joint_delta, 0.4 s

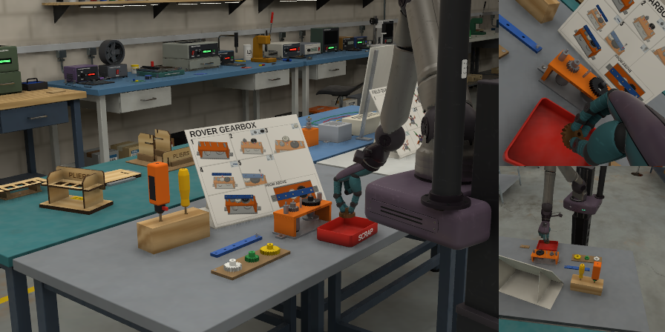R joints 32 43 8 123 -51 -23 13, 464 -89 963, 0 0 -100, 97 24 0, 6, tips 16 35 124, 24 56 125, 6 56 126, -10 43 56, -22 42 51. Torso joints 836. Base. Camera -861 1145 1523, 80 -55 -24, -57 -82 -2

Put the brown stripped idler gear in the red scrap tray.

R474548469491544461456494t500515495i499493498m500493497r500500500l500500500
